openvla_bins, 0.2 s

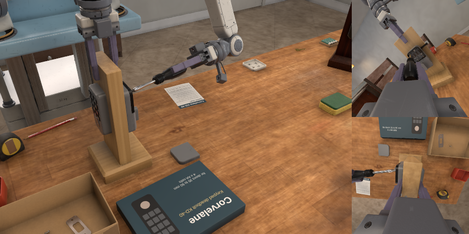R -163 -105 750, 1 81 59, -86 31 -41, 35. L -12 -124 871, -74 40 -54, -54 13 83, 29. Camera 649, -1 -80 -60

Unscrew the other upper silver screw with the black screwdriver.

128 128 128 128 128 128 80 128 128 128 128 128 128 60
